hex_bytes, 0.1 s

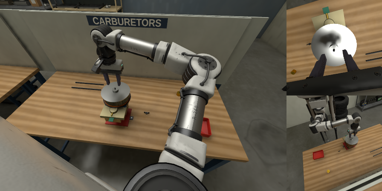R -149 390 454, -1 100 0, -99 -1 12, 46. Base. Head 26 47. Camera 641, 0 73 68, 100 0 0

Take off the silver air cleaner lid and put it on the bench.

8007FE87280080080095D800800800800800
